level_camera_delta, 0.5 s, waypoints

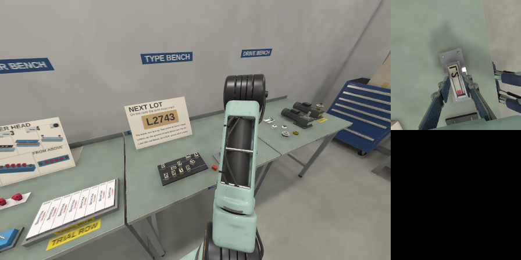R 237 551 610, 1 100 1, 41 0 -91, 35. Base. Camera 633, 0 58 81, 100 0 0

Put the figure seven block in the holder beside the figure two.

R334487421500500500500 B500500500
